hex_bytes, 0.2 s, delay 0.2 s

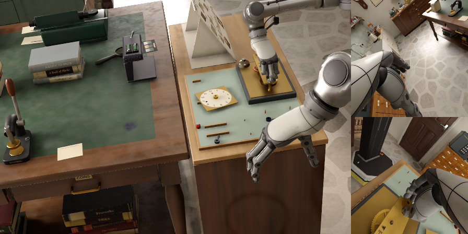R 211 1073 1605, 0 100 0, 24 0 -97, 17, tips 16 33 134, 25 66 136, 7 67 135, -11 44 63. L 127 738 782, 0 100 0, 100 0 9, 104, tips 9 10 133, 25 -112 135, 6 -113 135, -11 -113 131. Base. Camera 1172, -8 60 79, 99 13 0

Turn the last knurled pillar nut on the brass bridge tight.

800800800801800CBBFA88008008008008008008008008008008187F78008057FD800800800000800800800800800800800800800800800800800800800
